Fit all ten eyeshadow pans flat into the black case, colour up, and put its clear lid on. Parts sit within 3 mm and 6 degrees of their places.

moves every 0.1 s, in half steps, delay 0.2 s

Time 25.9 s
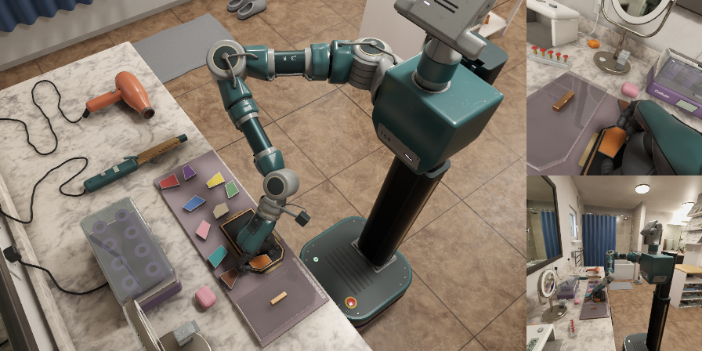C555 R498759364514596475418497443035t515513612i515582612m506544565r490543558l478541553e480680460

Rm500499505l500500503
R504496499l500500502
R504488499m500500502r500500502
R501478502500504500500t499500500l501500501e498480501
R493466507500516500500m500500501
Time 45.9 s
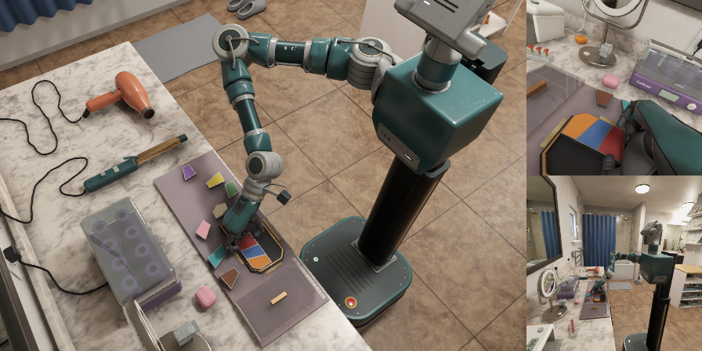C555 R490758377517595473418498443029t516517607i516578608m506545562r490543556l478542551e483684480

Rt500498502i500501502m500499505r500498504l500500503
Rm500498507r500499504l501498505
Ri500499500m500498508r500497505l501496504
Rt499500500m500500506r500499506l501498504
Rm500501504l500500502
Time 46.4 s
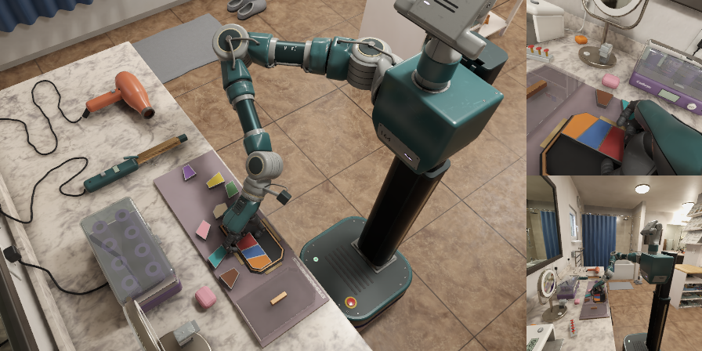C555 R490758377517595473418498443035t516513611i516582612m506543568r490541560l478541555e483684480

Rm500501503l500500502
R503490501r500500502l500500502
R502480499
R494468494
R482464488503498501500
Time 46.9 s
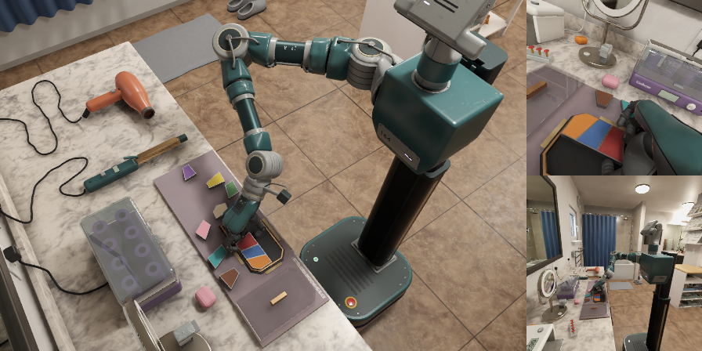C555 R490757377517595472418498443035t515513611i515581612m506544574r490540566l478539559e483683480

R456472476504498502500
R435486466507496503500
R428502463507496503500
R439510468504496502500
R464516481502498503500
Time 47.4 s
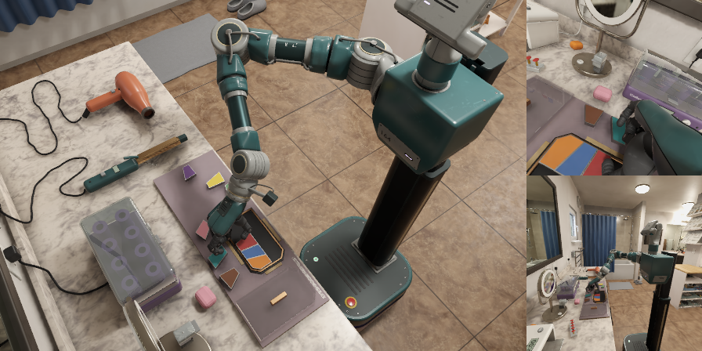C555 R477752371517596477419500441035t515513611i515581612m506544574r490540566l478539559e481677475

R485514491
R499510498
hold
R503500501500500500500
R502498499
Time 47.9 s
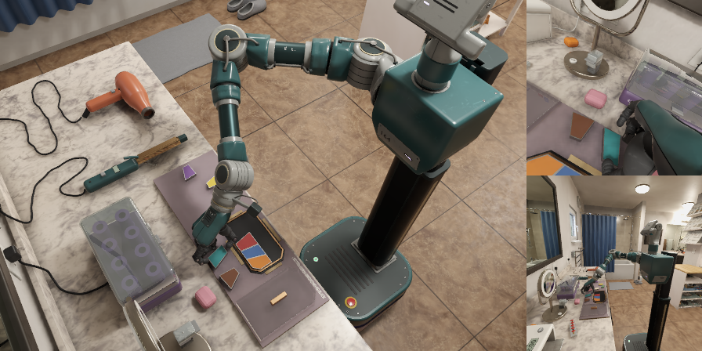C555 R472755368516596478420499440035t515513611i515581612m506544574r490540566l478539559e481678471

hold
R502500499
R504512499
R504522499
R503524501499500498500
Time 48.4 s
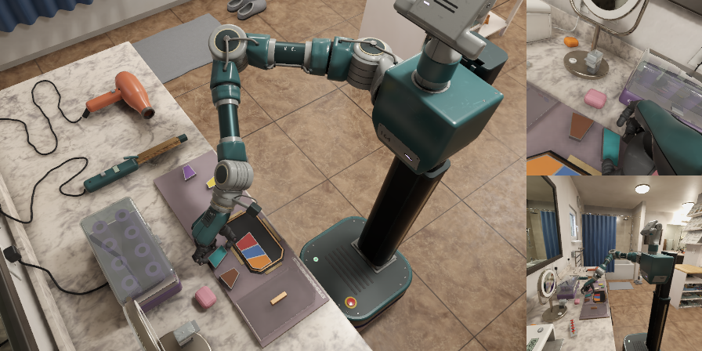C555 R471755368516596478420499440035t515513611i515581612m506544574r490540566l478539559e481678471

R503518501e499504496
R503510501
hold
hold
Rt501502496i500497496
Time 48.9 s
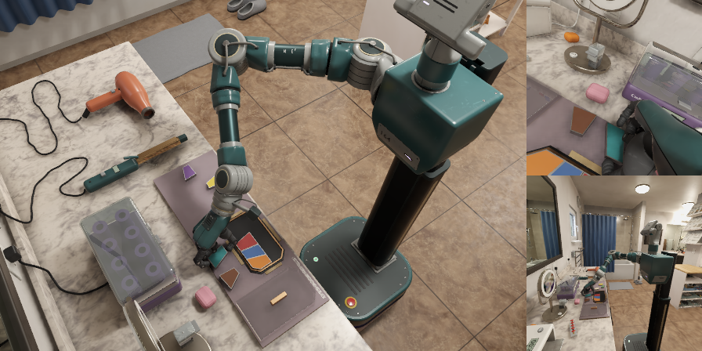C555 R472760368517596477420500440035t515513611i515581612m506544574r490540566l478539559e481680470

Rt501504495i501495495
Rt501504496
Rt501505498i501496499
Rt500501500i500495500
Rt500504499i500496499m500500499r500500499
Rm500500498r500500498l501500499
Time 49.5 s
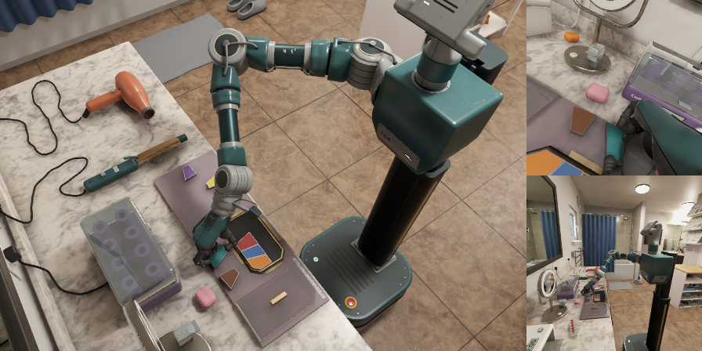C555 R472760368517596477420500440028t516517607i516576608m506544574r490540566l478539559e481680470

Rt500506499i501495499m500500497r500500497l501500498
Ri501494499m500500497l500500497
Ri501493498m500500497r500500498
Rt500507498i501492498m500500497r500501498l500501498
hold
R503490501
R503480501t500509498i501490497m500500498r499501498l500500498
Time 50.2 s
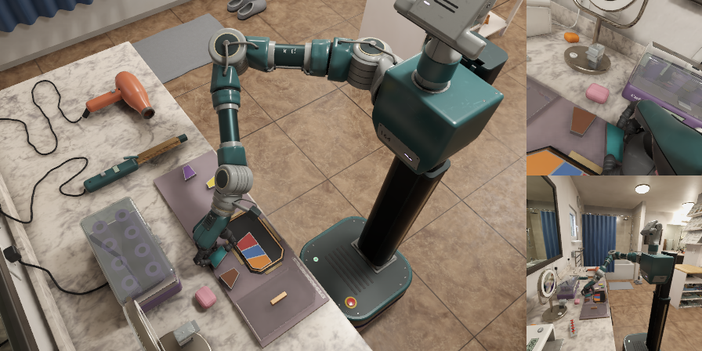C555 R472760368517596477420500440027t516518607i516576608m506544569r490541562l479540556e481680470

R503464501500502500500
R506456501500508500500t500510497i502489496m500500498r500501498
R507456503500526500500
R512468507500544500500t500511497i502487496m500501498r500501498l500501499
R514482510500556500500
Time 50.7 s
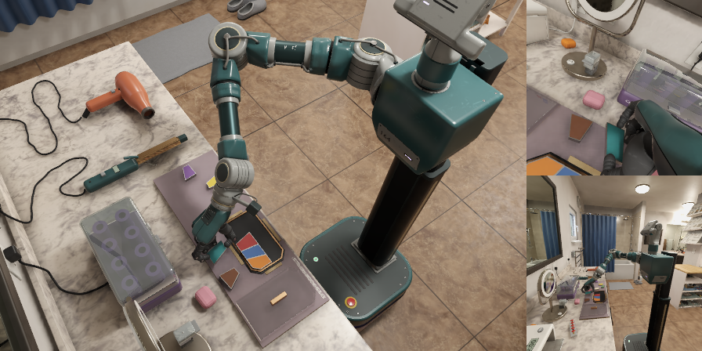C555 R472751369515596476416500446027t516518607i516577608m506544566r490542560l478540554e481676472

R512494511498558501500t500512496i502486495r500500498l500501499
R512500511498558501500
R514500510500558500500t500514496i502485495m500500499r500500498l501500499e496510450
R514500510500560500500
R514500510500560500500
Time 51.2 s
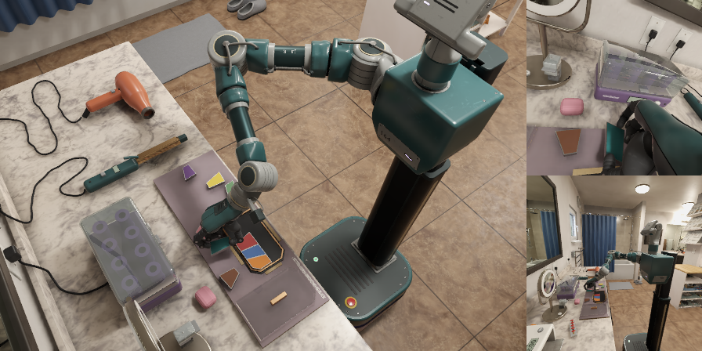C555 R474749372502596471400500494027t517518607i516577608m506545565r490542557l478541552e480680464

R514500510500558500500
R514500510500558500500i503484494m500500499r500501499l500501499
R513500508500558500500
R514502507500558500500e504506445
R514500507500558500500e507488438
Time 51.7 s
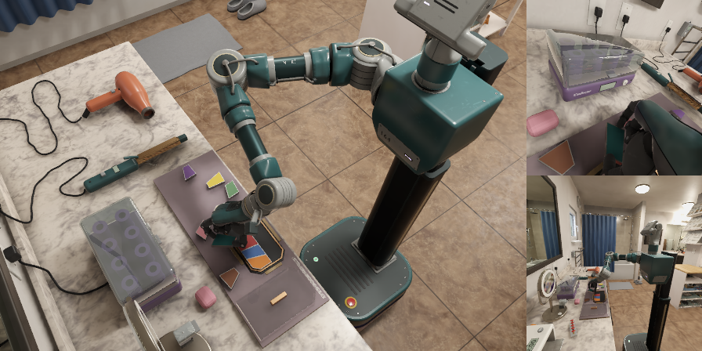C555 R476749374488595473408500540027t516518607i516576608m506545564r490543556l478542551e480683454

R513498508500558500500e508474440
R513498508500558500500e509468444
R513500508500558500500e512472445
R512498507500558500500
R512498507500558500500
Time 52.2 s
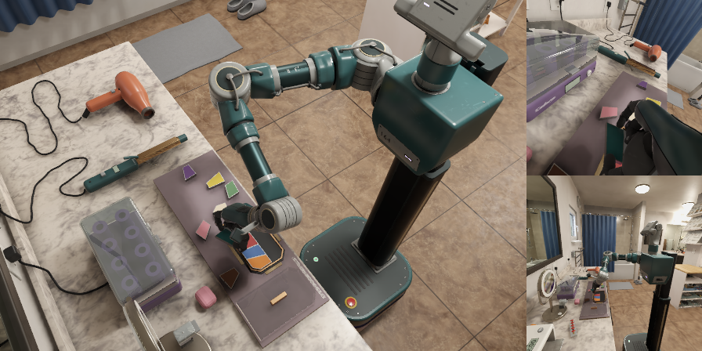C555 R478750377476595482441500580027t516518607i517576608m507545563r490543556l478542551e481680439

R513502508502558499500
R510500508500558500500
R512500507500558500500
R512500507500558500500
R510500508500558500500
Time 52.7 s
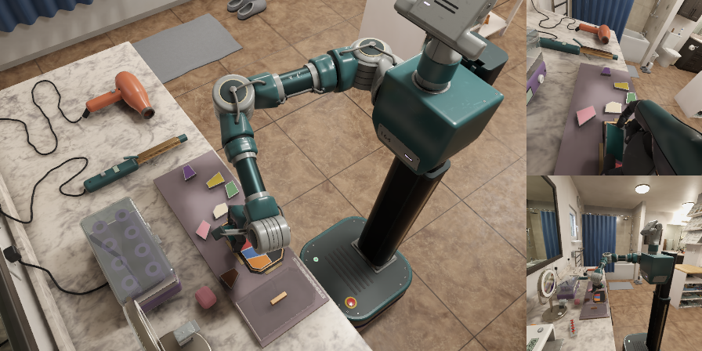C555 R480750379470595496489500599027t516518607i517576608m507545563r490543556l478542551e484682431

R510498508500558500500
R510498508500558500500
R510498508498558501500
R508500509498558501500
R508502509500558500500
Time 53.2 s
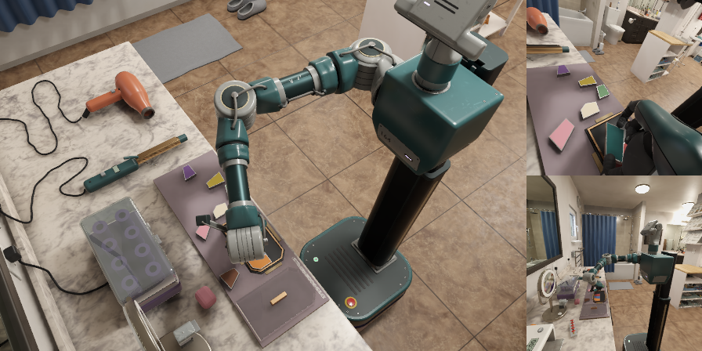C555 R482749382472595512541500591027t516518607i517576608m507545563r490543556l478542551e485684428

R507508507500556500500e500432486
R507514507500554500500
R503512505499542503500
R506522506499524498500
R501512502
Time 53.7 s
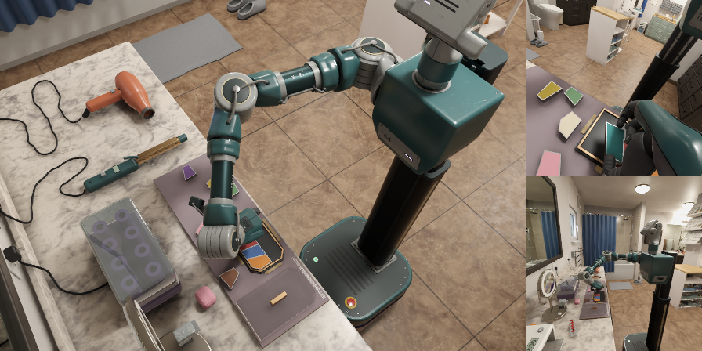C555 R484752384481595525581501558027t516518607i517576608m507545563r490543556l478542551e484678429

hold
hold
R504498499
hold
hold
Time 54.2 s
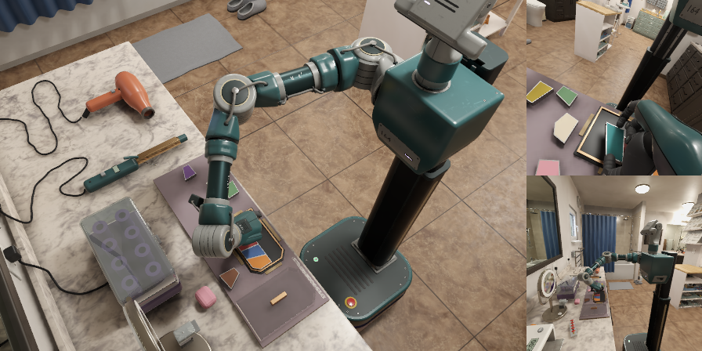C555 R484754385483595525583500555027t516518607i517576608m507545563r490543556l478542551e484679429

hold
R502504499503502501500
R502508499506502501500e509478473
R503512501
R502510499
R503514501
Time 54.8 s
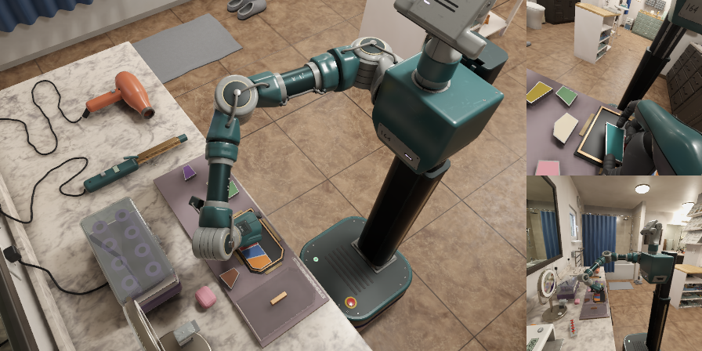C555 R484755385482595527584500555027t516518607i517576608m507545563r490543556l478542551e485676426

R503512501
R503510498
R502506496501500502500t500511497i501488496
Rt500504499i500496499
Rt500499500i500501500
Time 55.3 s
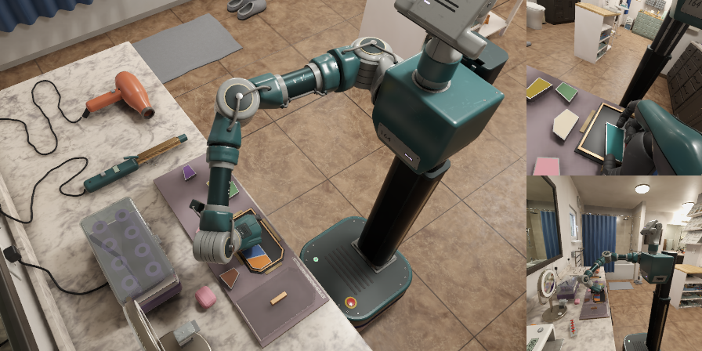C555 R484758385482594528584500555027t516518607i517576608m507545563r490543556l478542551e486678425

hold
Rt499498501i500503500
Rt500497502i500503502
R504500499t499495504i499504504m500499503r500498502l500499502
Rm500500506r500499504l500499503
Rm500500506r500497505l501498506
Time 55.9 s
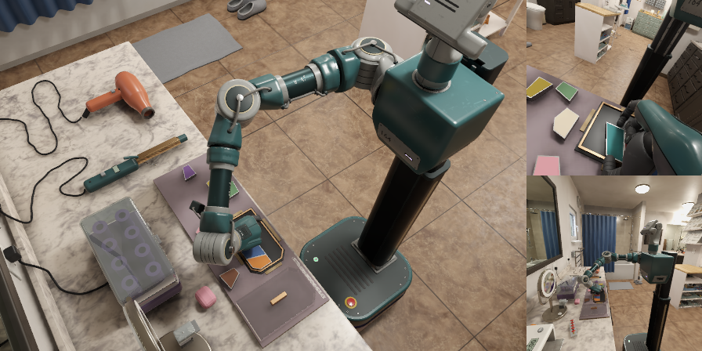C555 R484758384482594528584500555032t516516609i516580609m507545563r490543556l478542551e486678425

Rm500500506r500499506l500499503
Rm500499505
Rm500499504r500500504l500500502
Rt500500499
R503498501r500500502
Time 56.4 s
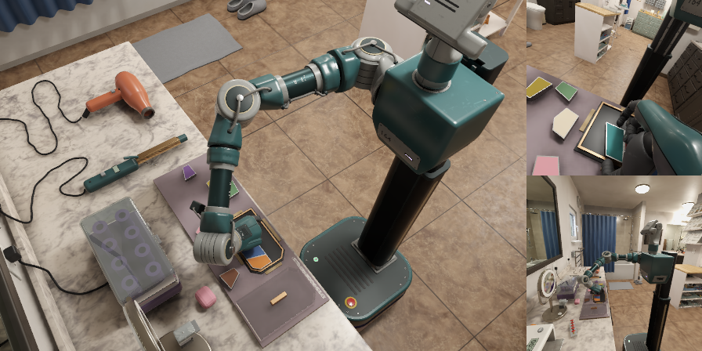C555 R484759384482594528584500555035t515512612i516582612m507544572r490540563l478540556e486678425

R503490501l500500502
R501478502
R496466512500502500500
R490462528l501499501
R478472558497504499500
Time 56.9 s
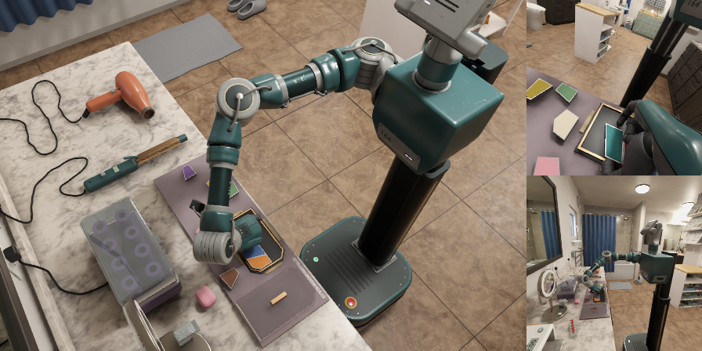C555 R484757385482594528584500555035t515512611i516582612m506543574r490540566l478540559e486677425

R468488583496504498500
R461496597498506497500
R462498599499506498500
R463498596497506499500
R463500596497506499500e496488582
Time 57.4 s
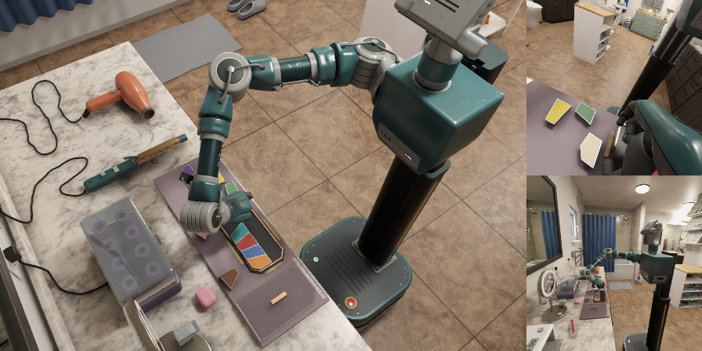C555 R476751403485595526586500551035t515512611i516582612m506543574r490540566l479539560e480672447

R466506587498506497500
R472510571499504498500
R484516544
R493516522500502500500
R500510507
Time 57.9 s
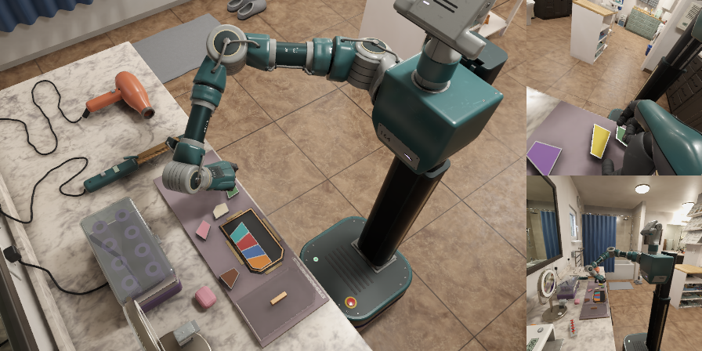C555 R467753425487596525588500548035t515512611i516582612m506543574r490540566l479539560e480671464

hold
hold
hold
R503512498
R503524498501498502500
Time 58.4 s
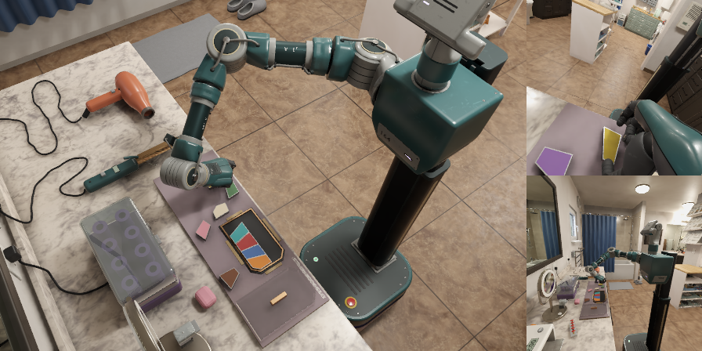C555 R466755427487596525588499547035t515512611i516582612m506543574r490540566l479539560e480672464

R502526499
R502518499
R503510501
hold
hold
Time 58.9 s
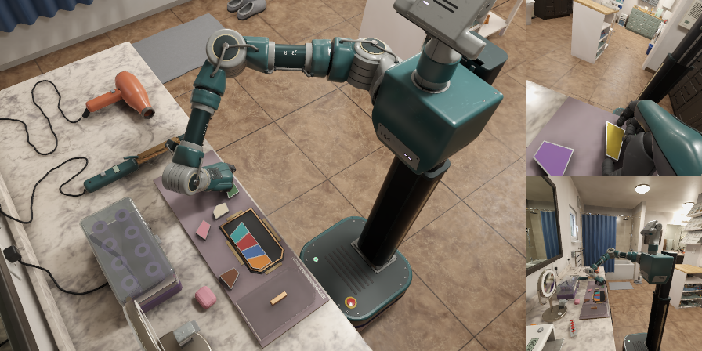C555 R466760426487596525588500548035t515512611i516582612m506543574r490540566l479539560e480674463

Rt501503497i500497496
Rt501505496i500495496
Ri501495496
Rt501504498i501496499
Rt500502500i500498500
Rt500507500i501493499m500500498r500500498l500500498
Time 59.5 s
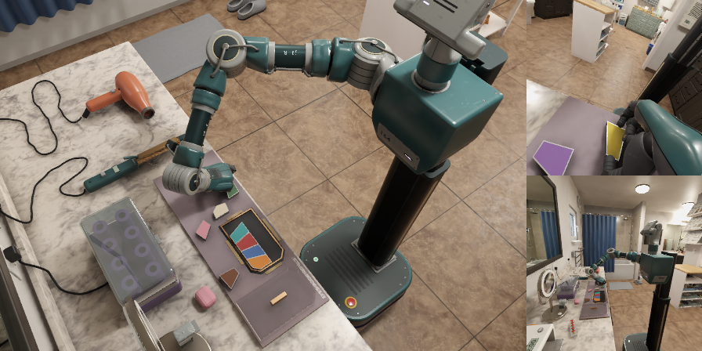C555 R466760426487596525588500548029t516517607i516578608m506543574r490540566l479539560e480674463

Rt500512498i501488496m500500497r500500497
Rt501513497i502487496m500500497l501500497
Rt501515495i502485494m500500497r500500497
Rm500500497r500500497l501501497
Rm500500497
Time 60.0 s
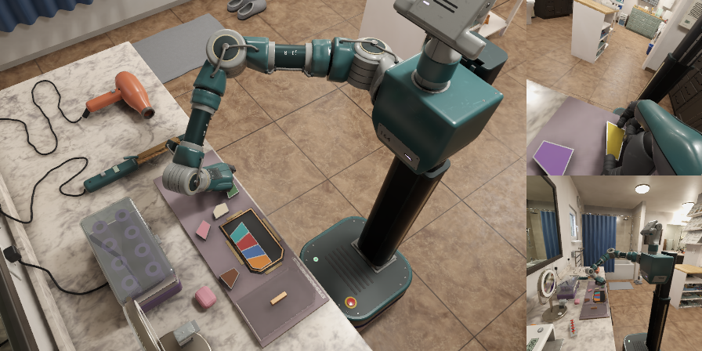C555 R466760426487596525588500548027t516518608i516577608m507543571r490540563l479539557e480674463

Rm500500497r500500497l500500498
Rm500500497l500500498
R504496499m500500497r499501497l500500498
R504488499
R503476498m500501498l500501498
R503462498500498500500
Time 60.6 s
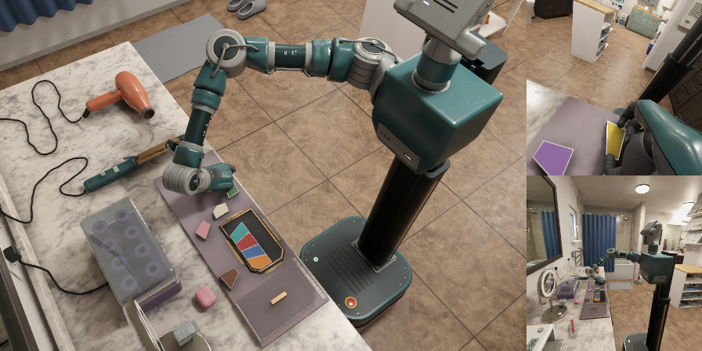C555 R466760426487596525588500548027t517518607i516577608m507543565r490541558l479540553e480674463

R505454497500492500500m500501498r500501499l500501499
R508458490500474500500
R512470482500456500500
R515484478501444502500r500501499
R515494478503442501500
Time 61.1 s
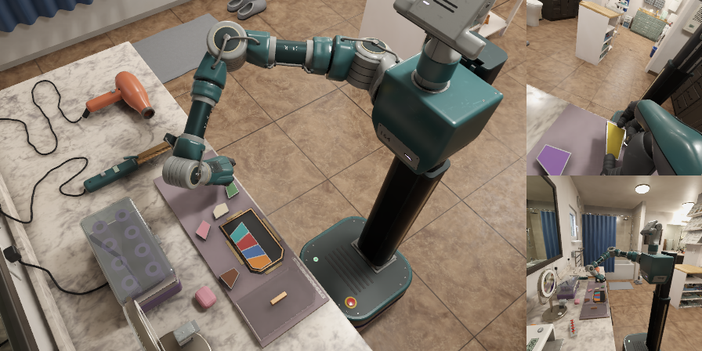C555 R467751425484596523581500558027t517518607i516577608m507545563r490542557l478541551e480669463

R513498480503440501500e501486476
R513498480501442502500e502482477
R513498480500442500500
R513498480500442500500
R512498478501442502500
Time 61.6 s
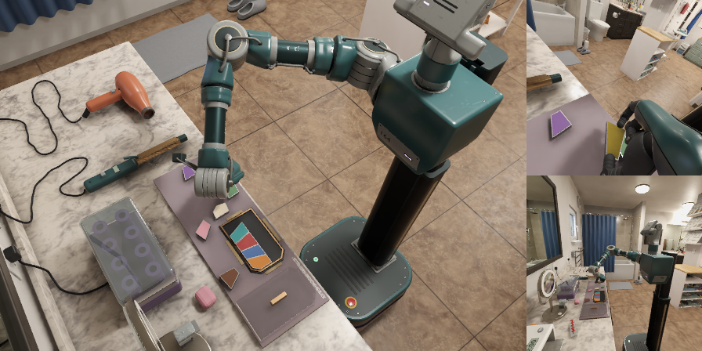C555 R469750419474596512541500591027t517518607i516577608m507545562r490542556l478541551e480665458

R513500480501442502500
R513498480501442502500
R511498481500440500500
R512498478500440500500
R511500481500442500500e503482505
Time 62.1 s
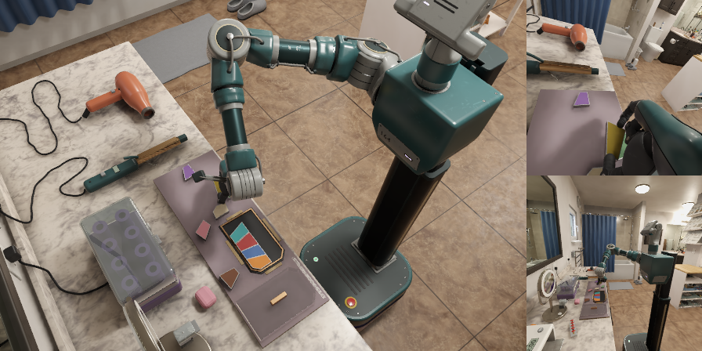C555 R472749413471596498490499599027t517518607i516577608m507545562r490542556l478541551e481662456

R510498479501442502500
R510498479500442500500e501498523
R510498479500442500500e497518540
R510500482498442501500e498530552
R510498479498442501500e498532556
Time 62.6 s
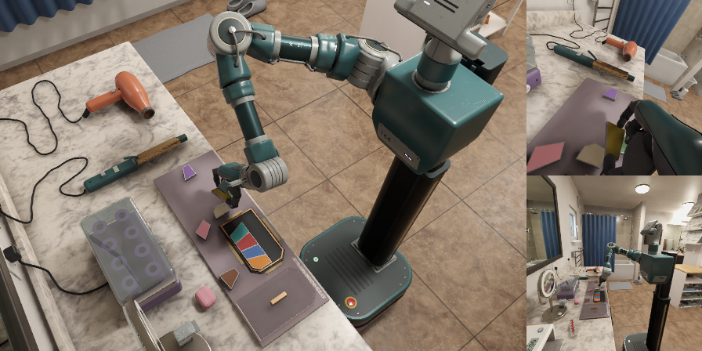C555 R474749407477596484440499580027t517518607i516577608m507545562r490542556l478541551e481660461

R510500479500442500500e501528557
R509498477498442501500e506516553
R509500477498440501500e509518561
R509498477498440501500e512522566
R510498479500442500500e514524565
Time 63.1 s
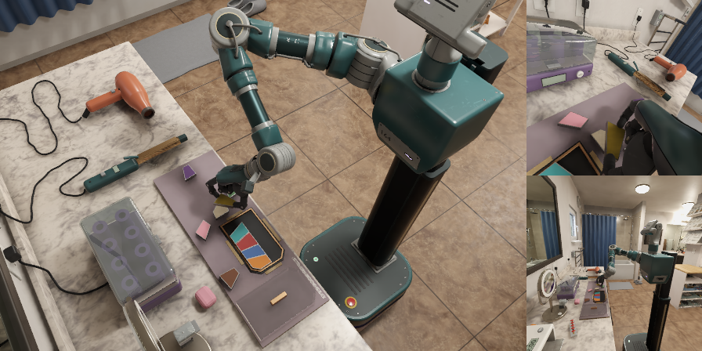C555 R476750402487596474410500544027t517518607i516577608m507545562r490542556l478541551e481665471

R509500477500442500500e516522564
R508500476500442500500e517526563
R508500476499442498500e518520557
R507502478499442498500e518518550
R508506476497440499500e515514538
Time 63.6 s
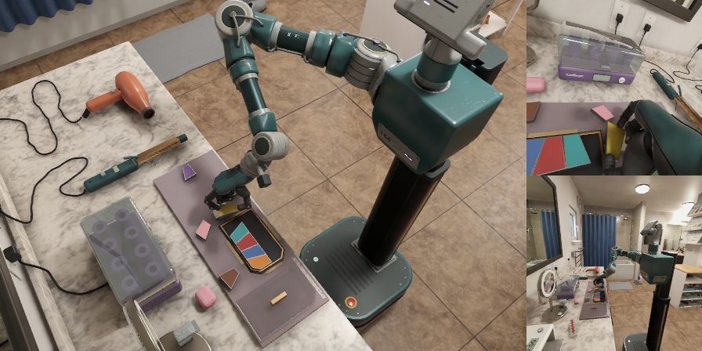C555 R479750396503596471401500488027t517518607i516577608m507545562r490542556l478541551e486672488

R509514477499444498500e510514522
R505518482499462498500e504512509
R503520491499480498500e502514506
R503514498
R503504501498498501500
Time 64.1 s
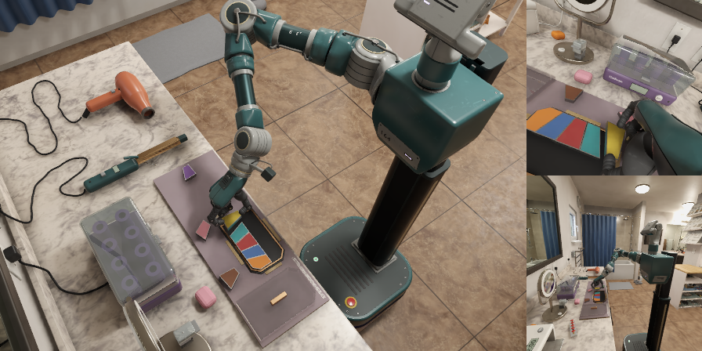C555 R481753391516595475415501447027t517518607i516577608m507545562r490542556l478541551e487675493

hold
hold
R503504498502498499500
R502510499502496499500
R502512499
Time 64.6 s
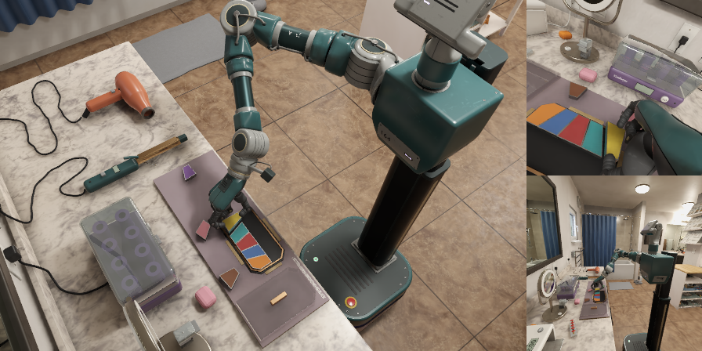C555 R481754391517595474417500445027t517518607i516577608m507545562r490542556l478541551e488676493

R503512501
R506510498
R506508498
R505506497
R503508498
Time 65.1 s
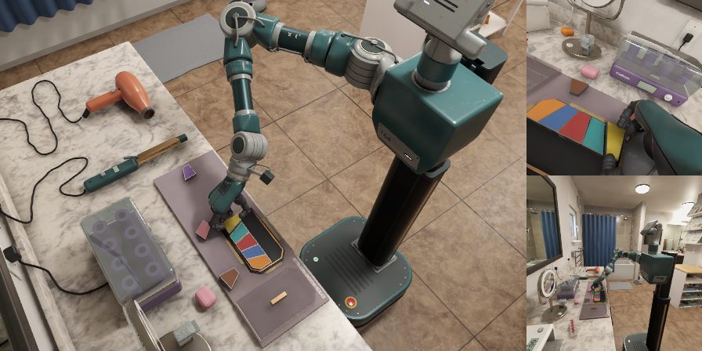C555 R481757391518595475418501443027t517518607i516577608m507545562r490542556l478541551e487677493

R502508499
R500506500t500511497i502489497
Rt500504499i501496499
Rt500499500i500501500
Rt500499500
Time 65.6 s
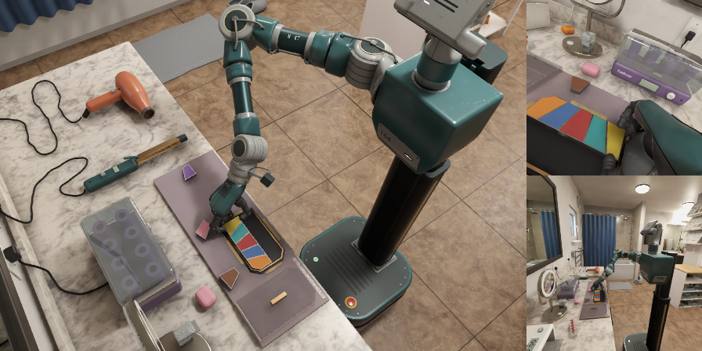C555 R481759390518595475418501443027t516518608i516577608m507545562r490542556l478541551e487678492

Rt499498501i499502501
hold
Rt499497502i499502502
Rt500496504i499504504
R502498499i499503503m500500501r500500501
Ri500501502m500499505r500498503l500499503
Rt499500500m500499506r500498506
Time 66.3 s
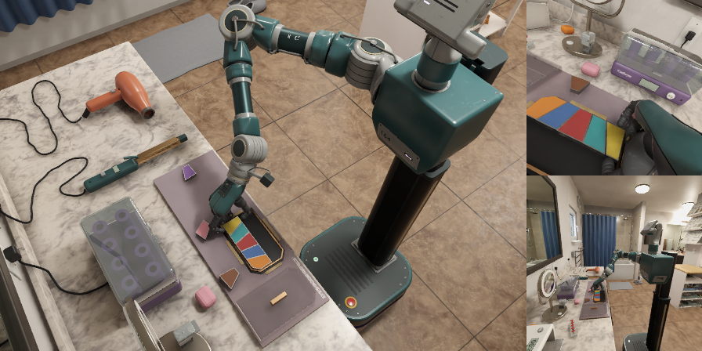C555 R481759390518595475418501443036t516512611i515582612m507545563r490542556l478541551e487678492

R504498499m500500506r500500504l501497504
Rt500500499m500500506r500500503l501499505
Ri500500499m500500505r500500502
Rm500500504r500500502
R502498499r500500502l500500502
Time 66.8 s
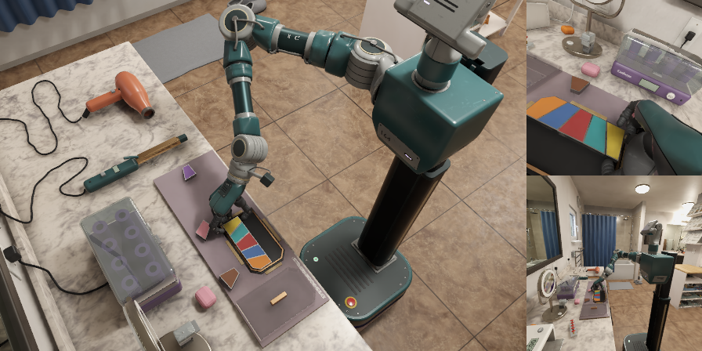C555 R481759390518595475418501443035t515512611i515582612m507544572r490541562l479539558e487678492

R502490499r500500502
R501478502t500501499i500499500r500499503
R493466512501506502500t500503500i501496500r500500501
R485462524501514502500t500502497i500497497r500500501
R471476540501522502500t500502500i500498499
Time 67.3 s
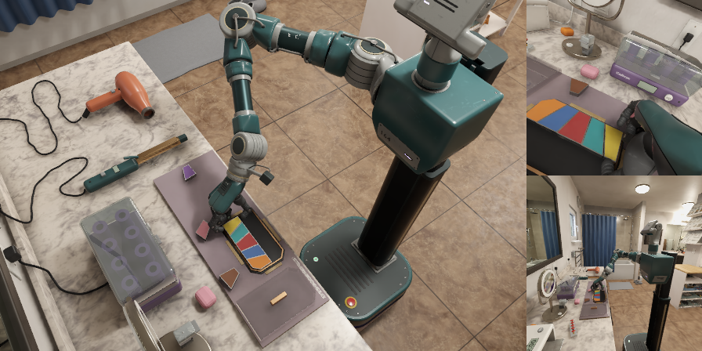C555 R480755391517595475417501445034t515513610i515580612m507544574r490540566l479539560e488676494

R461496550501528502500t500506499i500495499m500500498r500500498l500500498
R470514539503522501500t500501499i500500499m500500501r500500501l501500500
R486520519503512501500t500504498i500497498m500500499r500500499l500500499
R498512504501504502500t501507498i501493498m500500497r500500498l500501498
Rt500499500i500501500m500500501r500500501l500500501
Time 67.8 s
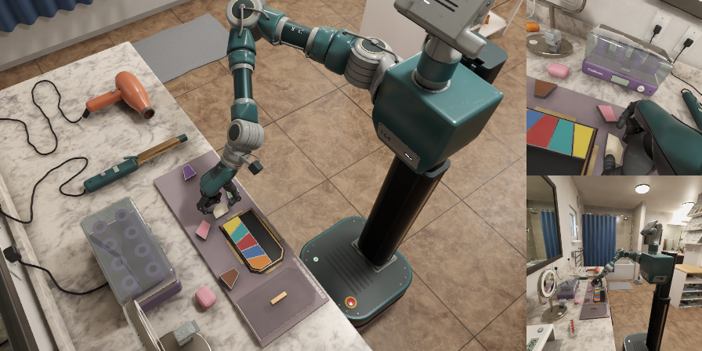C555 R472754400512596474409501460028t515517609i516576609m507544574r490540565l479539559e491676500

Rt501497499i500503499
Rt500495499l500500502
R503502501
R503512498
R503522498
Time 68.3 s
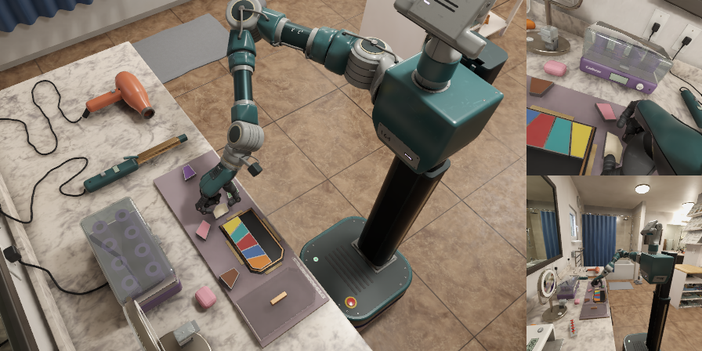C555 R472755401511596474408500461028t516517607i516577608m507544575r490540566l479539560e491677500

R503524498500498500500e496504493
R503520501e498502497
R503510501
hold
hold
